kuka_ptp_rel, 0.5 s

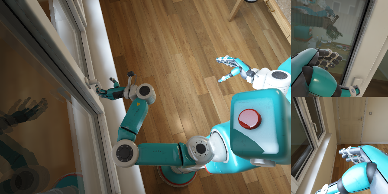R joints 113 37 -59 140 -105 89 -34, 244 16 1631, 24 79 -56, 95 -31 -3, 63, tips 10 -8 81, 14 69 82, 3 70 83, -8 70 80, -19 69 68. L joints 84 83 -83 123 12 -104 163, 337 388 1538, 84 41 -35, 40 -91 -12, 48, tips 9 -2 82, 14 -60 83, 3 -60 83, -8 -60 80, -18 -61 71. Torso joints 809. Camera 5 324 2214, 34 -9 -94, -26 -97 0

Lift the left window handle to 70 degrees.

R: PTP_REL {A1 0.24, A2 -0.13, A3 0.06, A4 0.09, A5 0.18, A6 0.14, A7 0.25}
L: PTP_REL {A1 -24.44, A2 -23.17, A3 19.23, A4 -26.10, A5 -11.99, A6 -9.03, A7 9.03}
L: GRIP(47.6)
